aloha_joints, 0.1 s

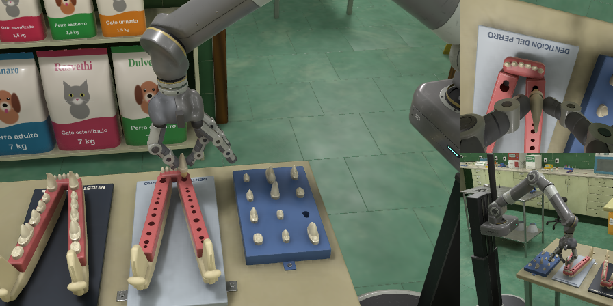R joints -8 48 -34 88 12 64 127, 646 -163 1070, -2 0 -100, -100 0 2, 12, tips 0 -19 176, 30 105 171, 0 17 178, -30 105 171. Torso joints 930. Base. Camera 762 763 1754, -19 -79 -59, -97 25 -2
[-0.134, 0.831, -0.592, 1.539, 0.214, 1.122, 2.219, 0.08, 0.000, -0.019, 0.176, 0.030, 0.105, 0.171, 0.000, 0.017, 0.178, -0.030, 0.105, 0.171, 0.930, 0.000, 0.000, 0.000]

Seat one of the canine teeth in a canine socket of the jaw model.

[-0.136, 0.832, -0.590, 1.544, 0.221, 1.110, 2.221, 0.00, 0.000, -0.014, 0.174, 0.030, 0.106, 0.171, 0.000, 0.011, 0.176, -0.030, 0.105, 0.171, 0.930, 0.000, 0.000, 0.000]
